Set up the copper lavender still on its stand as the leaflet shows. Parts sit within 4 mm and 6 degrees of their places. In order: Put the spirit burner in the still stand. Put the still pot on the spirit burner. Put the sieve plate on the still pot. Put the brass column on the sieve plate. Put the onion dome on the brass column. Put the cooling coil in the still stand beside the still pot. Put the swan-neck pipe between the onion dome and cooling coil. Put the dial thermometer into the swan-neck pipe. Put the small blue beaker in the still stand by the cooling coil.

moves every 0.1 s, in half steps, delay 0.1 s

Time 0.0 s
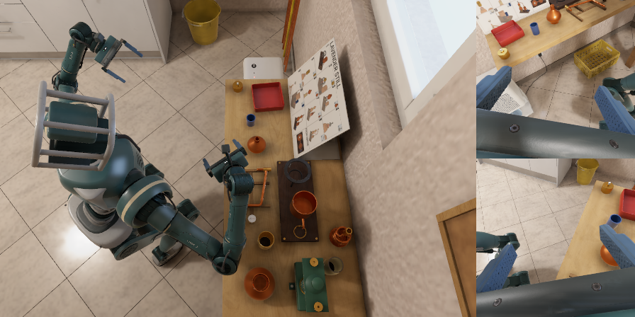C566 R481745366468558575584481550110e487773280 L396745455579550463443534425110e311779463

hold
R500496500 L500498500
R500488500e500488500 L500488500e500488500
R500478500e500478500 L500476500e500476500
R500468500e499468501 L500466500e500466500
R500458500e500458500 L500458500e500460500
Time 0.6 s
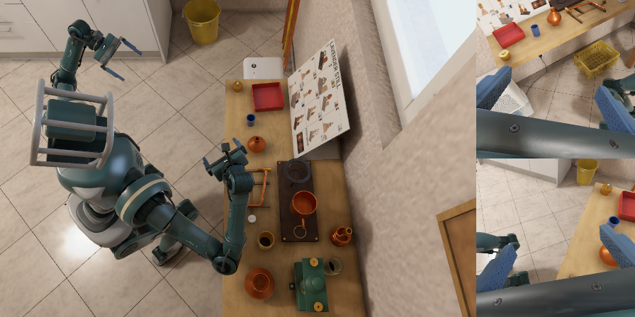C566 R481742366468558575584481550110e487770280 L396742455579550463443534425110e311776463

R500446500e501446499 L500448500e500450503
R500446500e503446497 L500448500e500448503
R500452500e501452499 L500452500e500452503
R500458500e500458500 L500456500e500458500
R500458500e500458500 L500458500e500458500
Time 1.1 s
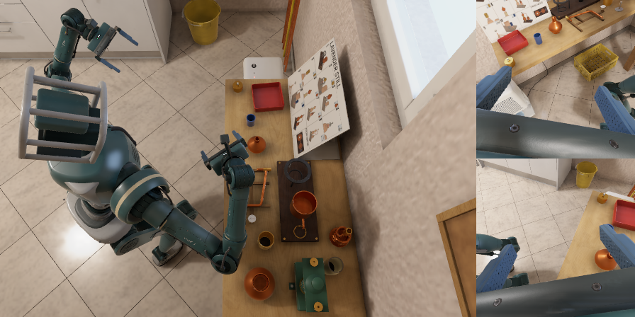C566 R481729366468558575584481550110e487757279 L396729455579550463443534425110e311764464

R500456500e500456500 L500456500e500456500
R500460500e500460500 L500460500e500460500
R500462500e500462500 L500462500e500462500
R500462500e500462500 L500462500e500462500
R500462500e499462501 L500462500e499462499
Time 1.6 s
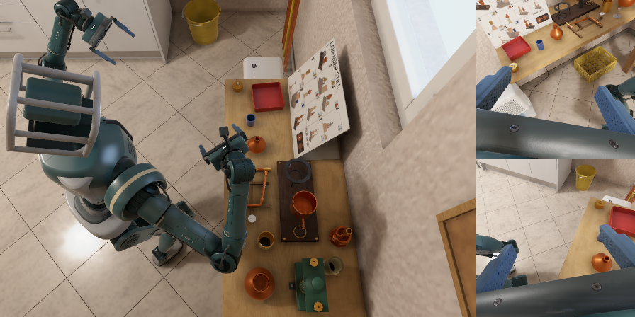C566 R481718366468558575584481550110e487746279 L396718455579550463443534425110e311753464

R500456500e500456500 L500456500e500456500
R500460500e500460500 L500460500e500460500
R501460501e500460500 L500460500e500460500
R500462500e499462501 L500462500e501462499
R500456500e500458500 L500458500e500458500
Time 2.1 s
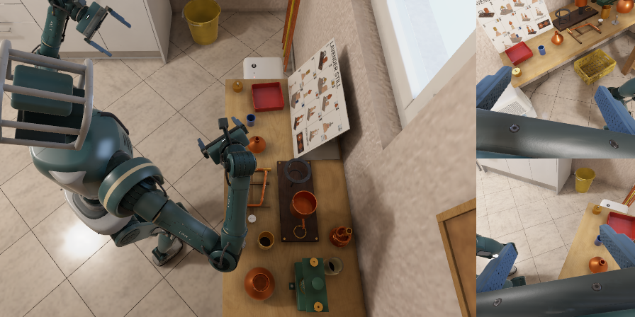C566 R481707366468558575584481550110e487736279 L396708455579550463443534425110e311742464

R500458500e500458500 L500458500e500458500
R500458500e500458500 L500458500e500458500
R500460500e499462501 L500460500e501460499
R500468500e497470503 L500466500e499466496
R500478500e497480503 L500478500e499476496
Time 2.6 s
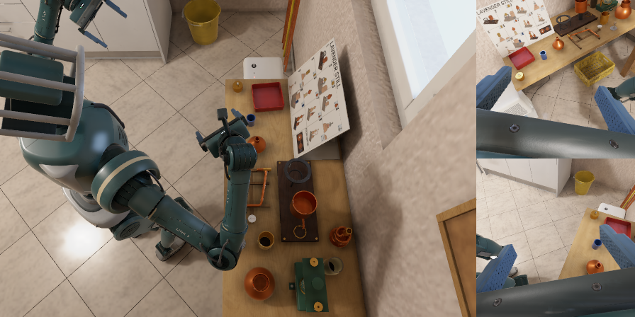C566 R481697366468558575584481550110e487725279 L396697455579550463443534425110e311731464

L500490500
hold
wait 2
R500498500
hold
R510502507499504501500
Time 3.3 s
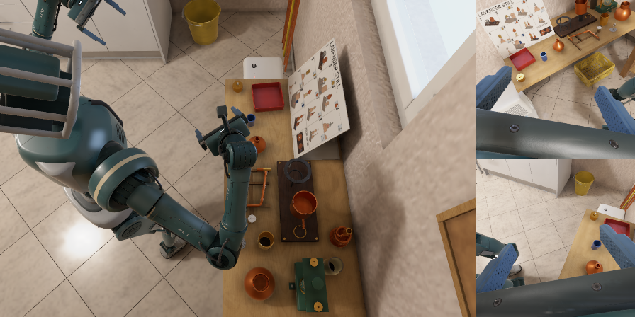C566 R481695366468558575584481550110e487722280 L396695455579550463443534425110e311728463

R524508518494510503500
R544514535489518506500
R562520548484524507500e513440493
R575526555482530507500e525458525
R582528559480534509500e535490558
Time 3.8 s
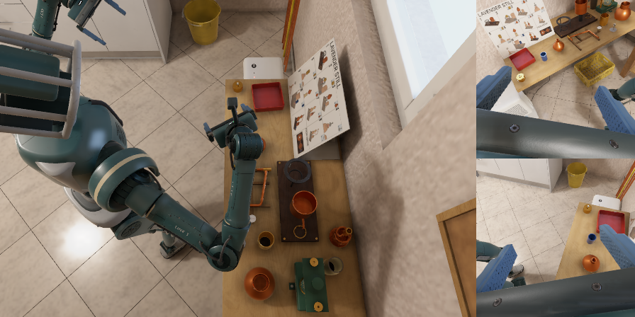C566 R489698372475562574590487542110e488714278 L396695455579550463443534425110e311728463

R579528559480532509500e538508578
R574526556482530507500
R559522545486526506500
R542516534490520504500
R524508518
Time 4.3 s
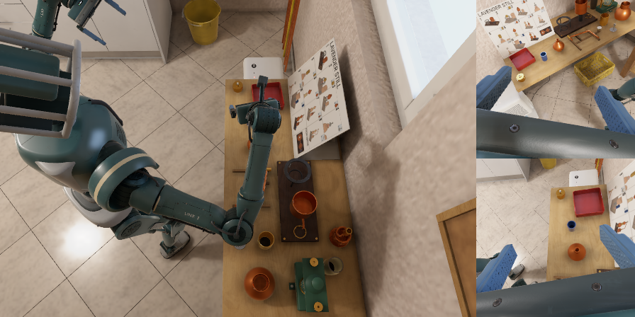C566 R509705386489573568598499517110e497714295 L396695455579550463443534425110e311728463

R508502506497504500500
hold
hold
hold
B500498498
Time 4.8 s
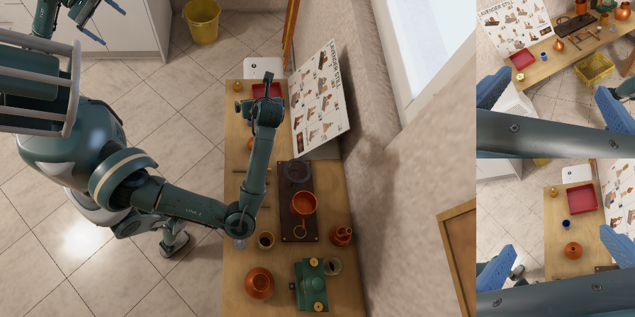C566 R512706388492575566599500513110e498713298 L396695455579550463443534425110e310728463

B501495494
B503490489
B504485484
B504480480
B505477476
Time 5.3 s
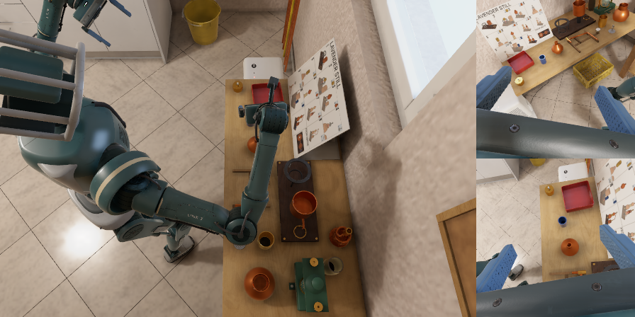C566 R516706383494575566600500510110e499713293 L402695453578550461441534426110e317728463

B506473471
B506470467
B507466464
R501500499 B507464462
B508463460
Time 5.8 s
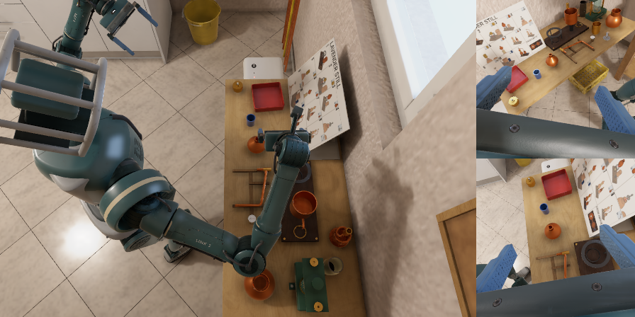C566 R531706359501575567600500499110e505713271 L425695441573550453434534433110e342728460

B508461458
B508461458
B507460458
B507460458
B508462459
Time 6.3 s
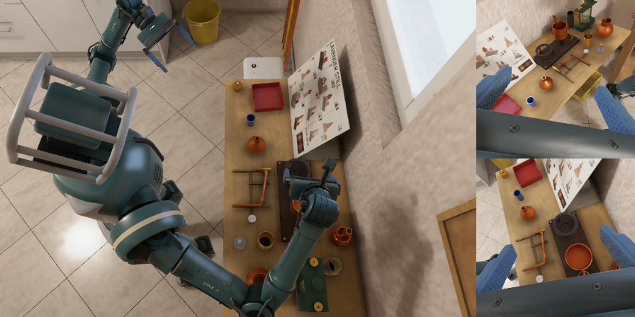C566 R547706324511575566599500484110e508713241 L455695420565550442424534444110e376728452

B508464460
B507466463
B506468466
B506471469
B506474472
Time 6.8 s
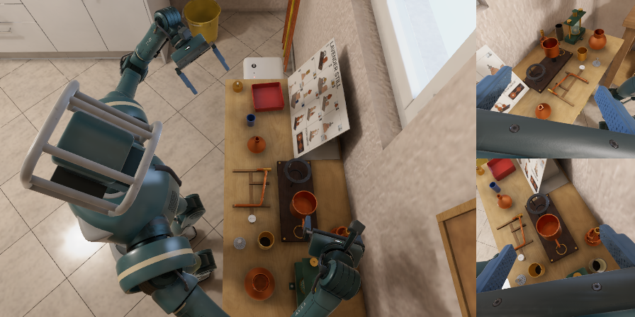C566 R558706289520575564596500470110e507713213 L480695397556550434417534455110e405728440

B505479477
B504483481
B503487486
B502491491
hold
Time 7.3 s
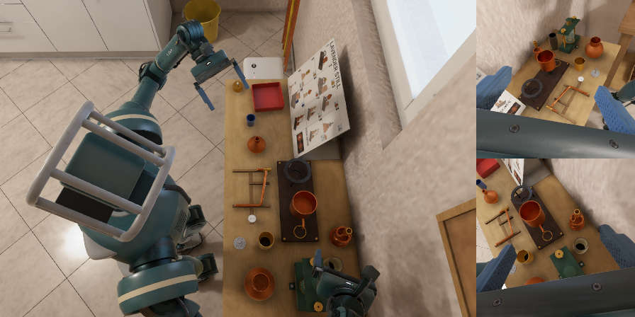C566 R561706268525574562593500463110e505713197 L492695382551550430414534462110e422728431

hold
hold
L501510510500496503460
L503520520500488506460
L504536535499480510460
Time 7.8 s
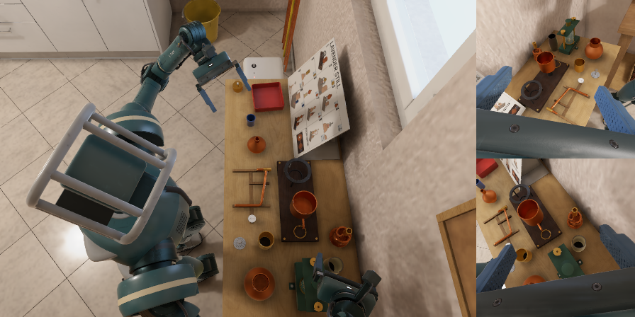C566 R561706267525575562593500462110e505713195 L493696382551550430414533462106e422728430

L503550548497474514460
L506560557497470517460
L507562561499466518460
L506562559499466518466
L504564561499466518500
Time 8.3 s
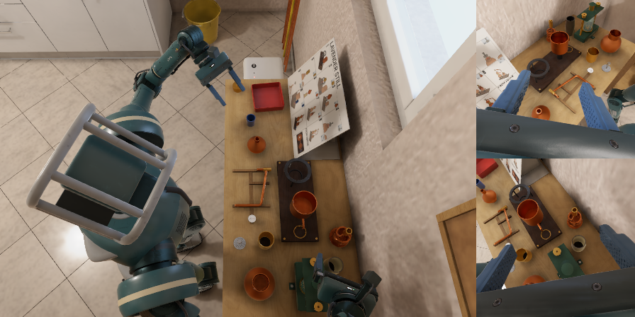C566 R561706267525575562593500462110e505713195 L495708394560555442422522441061e414735427

L504564564499466518500
L504562564497466520500
L504564561497466520500
L504564561499464518500
L503564562499466518500
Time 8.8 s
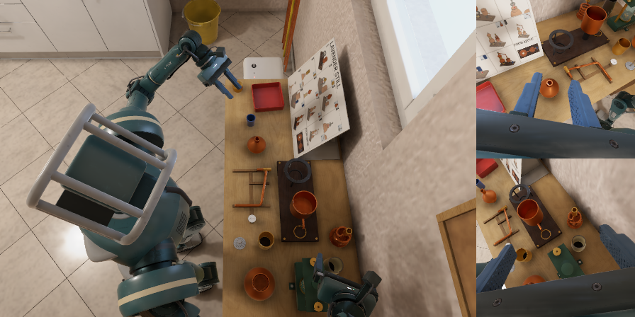C566 R561706267525575562593500462110e505713195 L496725411565565459441508420036e407740423

L503562562499466518500
L503562562499466518500
L501564561499466518500e492506494
L500564562499466518500e496504496
L500564562499464518500e499500499
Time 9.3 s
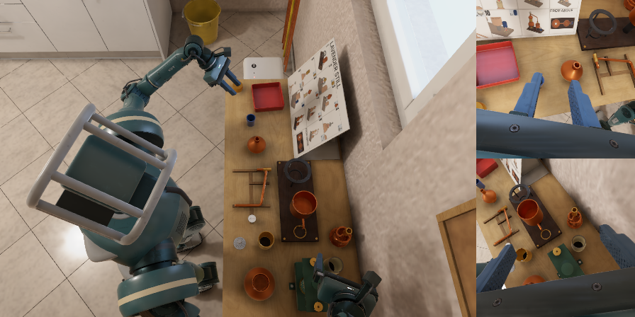C566 R561706267525575562593500462110e505713195 L496741427563575478468499405036e403742420

L500562562499466518500
L499562561499466518500
L499562561499466518500
L499562561499466518500
L499562561499466518500
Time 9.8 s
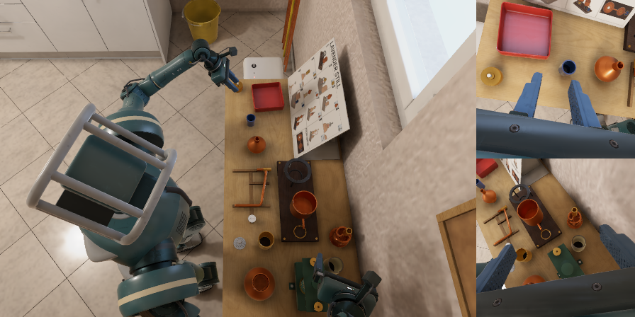C566 R561706267525575562593500462110e505713195 L496758443554584494499494400036e403741421

L499560561499466518500
L497560559499466518500e528500506
L497560559499464518500
L497562559499464518500
L497560559499466518500
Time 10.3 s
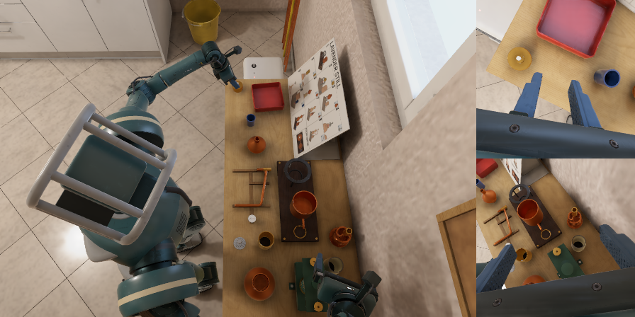C566 R561706267525575562593500462110e505713195 L495774459539592507531494405036e409740423

L496558555497468517500
L497552548499470516500
L499542538500478511500
L499528527500484508500
L500512514
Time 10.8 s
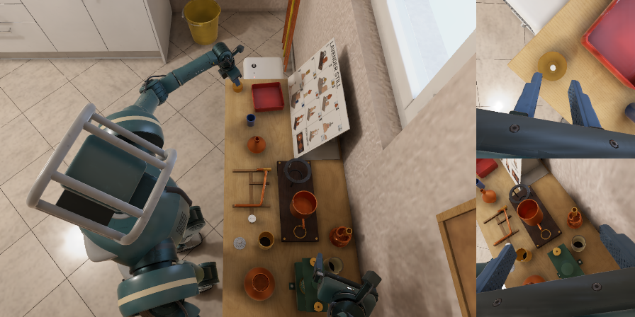C566 R562706267525575562593500462110e505713195 L495789472522597513555499417036e421740424

L500504503
hold
hold
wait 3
L503500500
hold
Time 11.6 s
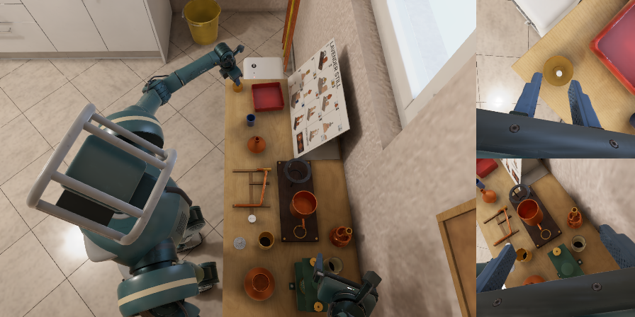C566 R561706267525575562593500462110e505713195 L495790474520597514558500419036e422740424

L501500499
hold
hold
L504508501
L508518503
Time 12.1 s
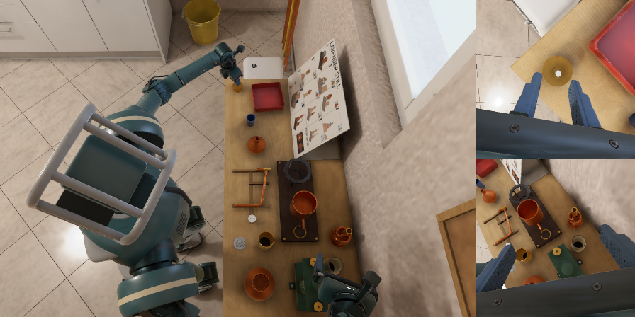C566 R561706267525575562593500462110e505713195 L495790474520597514558500419036e423740424

L513526504
L511528506
L510528504
L506524503
L501514501
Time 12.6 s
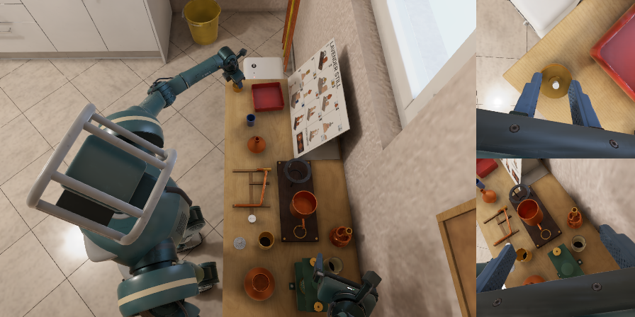C566 R561706267525575562593500462110e505713195 L498797475520597514558500419036e427742423

L500506500
hold
L500506500499500501464
hold
hold
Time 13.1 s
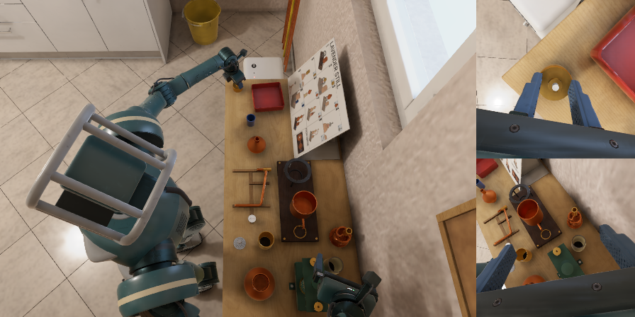C566 R561706267525575562593500462110e505713195 L498798475520597514558500419032e428742422

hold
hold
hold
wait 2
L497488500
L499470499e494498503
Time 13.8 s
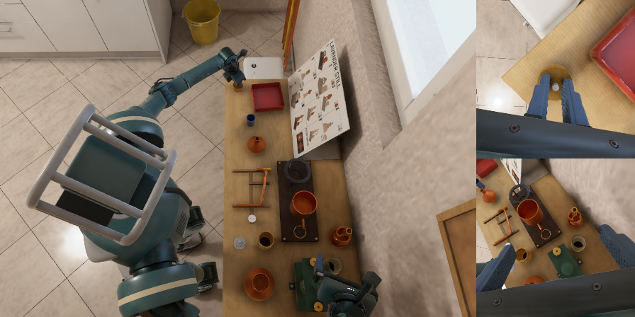C566 R561706267525575562593500462110e505713195 L498797475519597514558500419017e428742422

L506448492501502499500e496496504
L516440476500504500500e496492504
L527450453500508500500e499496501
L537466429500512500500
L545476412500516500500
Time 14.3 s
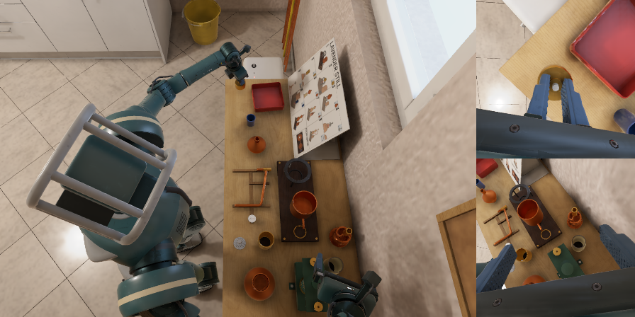C566 R561706267525575562593500462110e505713195 L502786468520597514555500416017e427740423

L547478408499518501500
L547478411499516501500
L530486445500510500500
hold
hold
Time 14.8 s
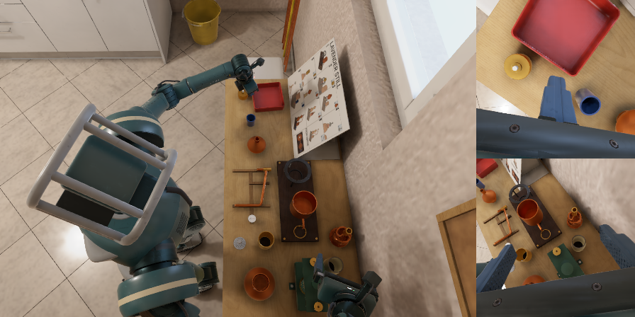C566 R562706267525575562593500462110e505713195 L512780449522597512544501410000e430743421

L494506508500500500536
L489512517
L479524533
L470532544499502499500
L469534548
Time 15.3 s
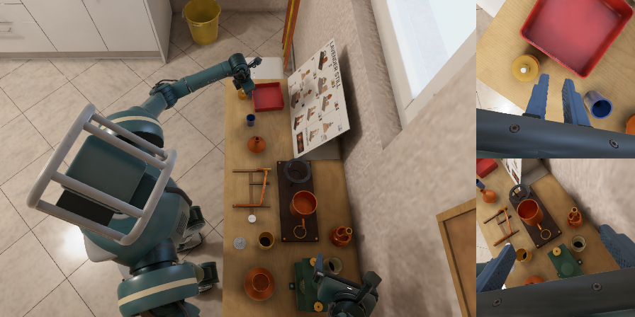C566 R562706267525575562593500462110e505713195 L509784454522597512544501410024e428743422

L469534545
L475526537
L483518525
L493508513
hold
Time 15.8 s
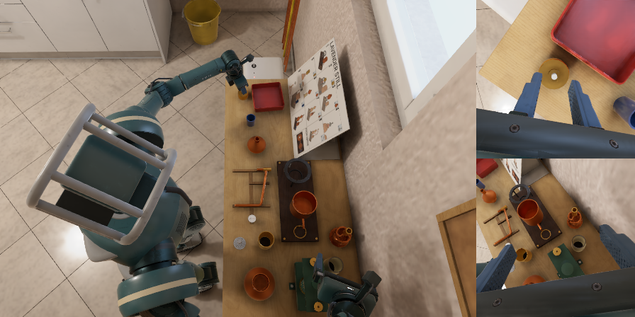C566 R561706267525575562593500462110e505713195 L502791463522597511543500410036e424742423

hold
hold
hold
L499500501
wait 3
L503514500500502500500
L507528501
L508536503
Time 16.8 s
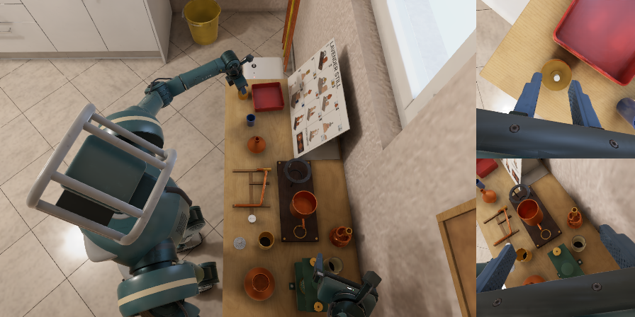C566 R561706267525575562593500462110e505713195 L502793464522597511543500410036e424742423

L508532503
L504520501
hold
L500506500
L500506500500500500464
hold
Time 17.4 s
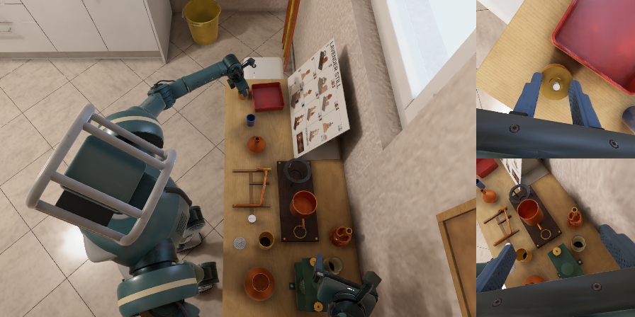C566 R561706267525575562593500462110e505713195 L504798464522597511542500409036e427743421

hold
hold
hold
hold
hold
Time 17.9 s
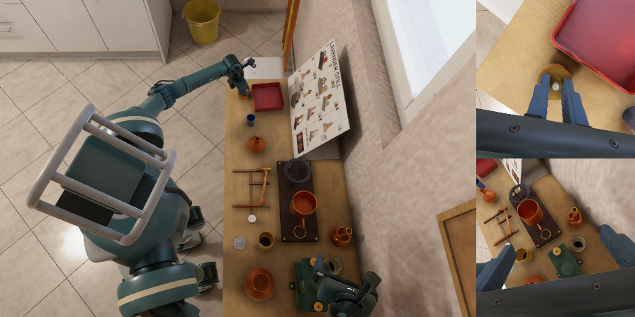C566 R561706266525575562593500462110e505713195 L504797464523597511542500409016e427743421

hold
L499488501
L499470499e497496503
L506448492500502500500e497492506
L513440476500506500500e500492506
L524448453500510500500
L535464431500514500500
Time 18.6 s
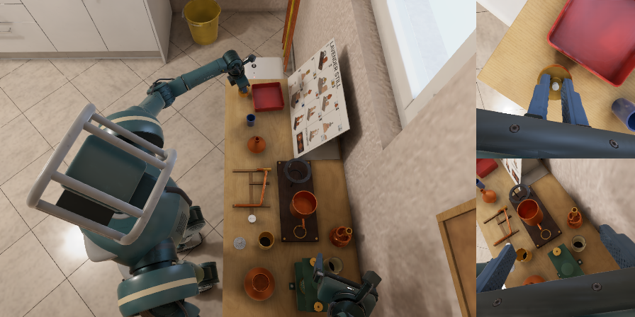C566 R561706267525575562593500462110e505714195 L505789462522597511541501409016e426742422

L544472414500518500500
L547472408500518500500
L548472407500518500500
L548474407500518500500e541514482
L548474407499518499500e545514477
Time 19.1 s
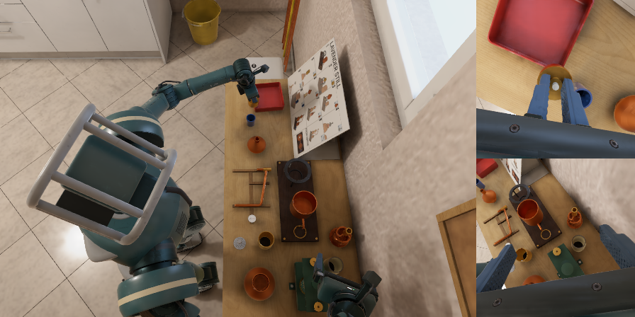C566 R562706267525575562593500462110e505713195 L516780441524597508527501404016e431743421

L548474407497518500500e548510477
L548472407500518500500e552504476
L547472408500518500500e554500477
L547472408500520500500e552488487
L547474408500518500500e555486484
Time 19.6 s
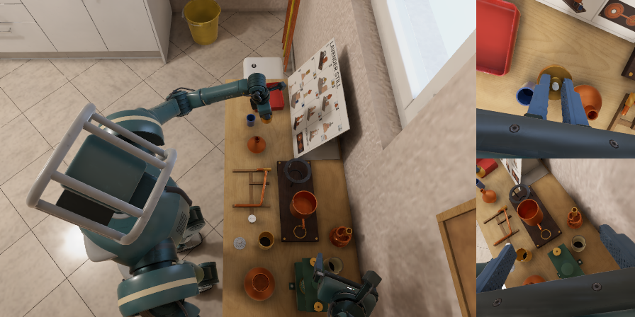C566 R562706267525575562593500462110e505713195 L528773416525597503511501401016e444745415

L547476405500516500500e557482483
L548480404500516500500e558480479
L548488407500514500500
L548496407499512499500
L547504405499508499500e555492456
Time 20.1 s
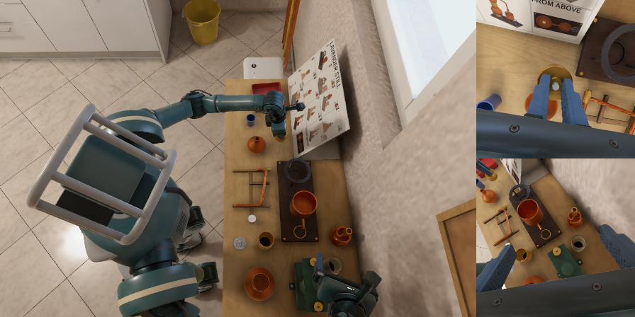C566 R561706267525575562593500462110e505713195 L541768391525597500496501400016e460741409

L548510404500506500500e555486456
L545516412
L541518419
L531516441
L521510459
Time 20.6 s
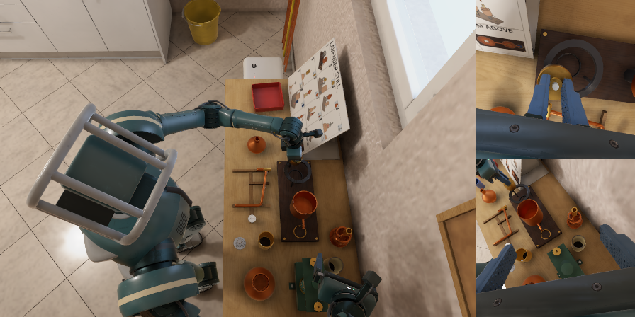C566 R562706267525575562593500462110e505713195 L553771368524597499491501400016e473739397

L510506482
L501502493
hold
hold
L497512497
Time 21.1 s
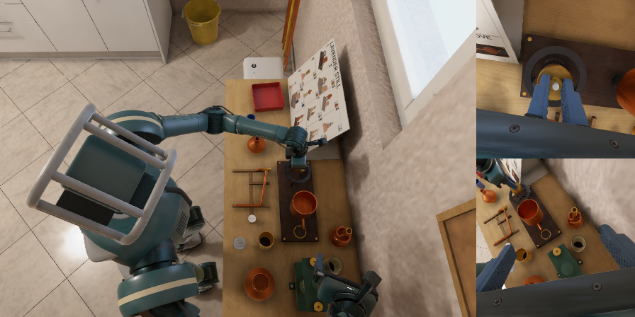C566 R562706267525575562593500462110e505713195 L556773362525597498491501400016e476739393

L496524496499500499500
L496540496
L497548500
L497554500
L499552501
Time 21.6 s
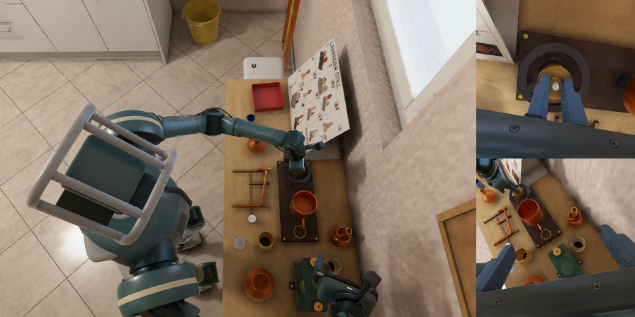C566 R561706267525575562593500462110e505713195 L555780361525597498491500400016e474742392

L500548500
L500542500
L500532500
L500524500
L500512500
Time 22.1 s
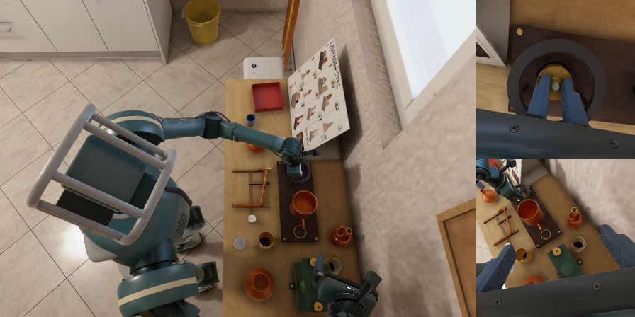C566 R562706267525575562593500462110e505713195 L555792362525597498491500400016e472745391

hold
hold
L500504500500500500510
hold
hold
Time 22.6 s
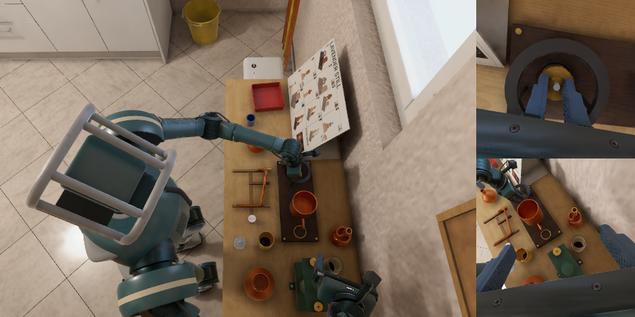C566 R561706267525575562593500462110e505713195 L555793362526597498491500400024e471746391

hold
L496494499
L492478500
L489456500
L486438503e499492513
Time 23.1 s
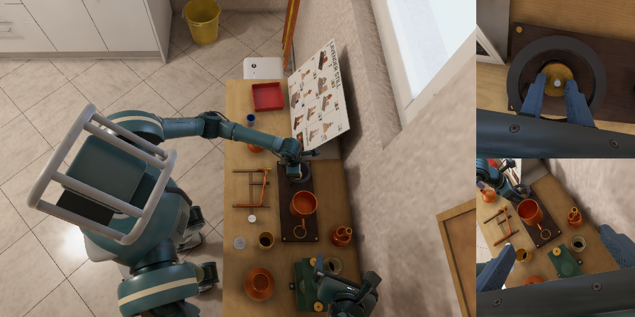C566 R562706267525575562593500462110e505713195 L554790362526597498491500400026e471745392

L480432497500502500540
L476434487499504499540
L470448470497508497540
L462468448496514496540
L453484425493520493536
